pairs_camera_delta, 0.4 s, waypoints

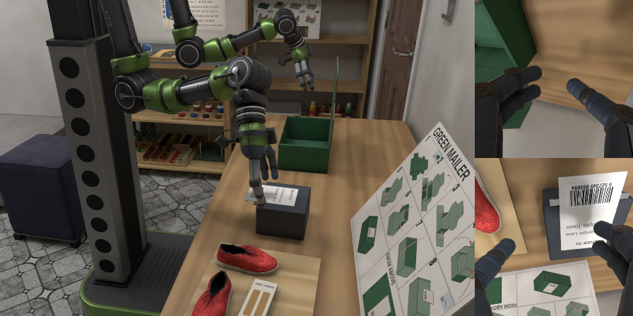R 61 60 899, 24 87 43, 23 -48 84, 84, tips 0 -51 146, 12 50 147, -12 50 147. L 255 -255 1467, 28 96 -3, 44 -10 89, 27, tips 0 23 146, 12 -21 146, -12 -21 147. Base. Camera 1378, -1 -90 -44

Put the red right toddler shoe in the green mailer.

R: position x=-33 y=+63 z=-75 rotation rx=-2.6 ry=+0.2 rz=+3.8 grip=+1 thumb thumb_x=+0 thumb_y=+1 thumb_z=+0 index index_x=+0 index_y=+0 index_z=+0 middle middle_x=+0 middle_y=+0 middle_z=+0 | L: position x=+0 y=+0 z=+0 grip=-1 thumb thumb_x=+0 thumb_y=+0 thumb_z=+0 index index_x=+0 index_y=-1 index_z=+0 middle middle_x=+0 middle_y=+0 middle_z=+0 | base forward=+0 left=+0 turn_left=+0.0
